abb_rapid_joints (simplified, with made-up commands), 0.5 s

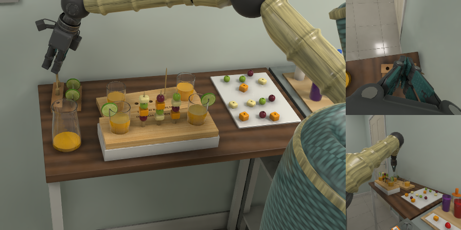R joints 117 -4 49 57 -43 -53 1, 960 212 124, 27 26 -93, 69 -73 0, 2. Torso joints 539. Base. Camera -300 770 955, 62 -51 -59, -60 -80 7
MoveAbsJ [117.0,-4.2,49.0,56.8,-42.7,-52.8,0.7], v10, fine, tool0;
g_MoveTo 1.9;
Set_torso [538.9];
Set_base [0.0,0.0,0.0];

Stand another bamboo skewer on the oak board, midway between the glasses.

MoveAbsJ [118.3,-4.0,49.4,56.5,-41.9,-54.2,0.3], v50, fine, tool0;
g_MoveTo 0.0;
Set_base [-0.1,0.0,0.0];
